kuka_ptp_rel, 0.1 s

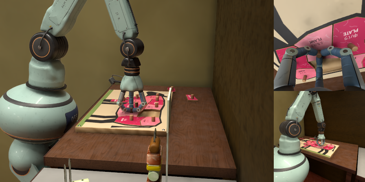R joints 10 19 133 4 21 -55, 323 -59 26, -1 1 -100, 75 66 -1, 9, tips 0 -14 132, 11 6 132, -10 6 132. Torso joints 277. Base. Camera 524 -1312 424, -14 96 -24, 99 14 0

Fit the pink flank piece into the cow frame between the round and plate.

GRIP(17.6)
SET_thumb({thumb_x 0.0, thumb_y -2.5, thumb_z 0.2})
SET_index({index_x 1.3, index_y 1.2, index_z 0.2})
SET_middle({middle_x -1.4, middle_y 1.2, middle_z 0.1})
